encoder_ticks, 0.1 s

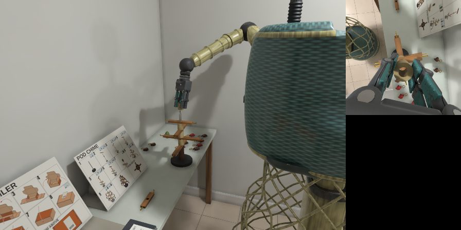R joints 125 62 43 125 99 55 -15, 608 -259 381, 9 24 -97, 93 -36 -1, 33. Torso joints 812. Base. Camera 49 1016 803, 41 -85 -33, -91 -42 -4
3475,2748,2540,3473,3179,2668,1882,33,812,0,0,2048

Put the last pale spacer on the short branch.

3457,2731,2536,3470,3159,2645,1900,0,812,0,0,2048
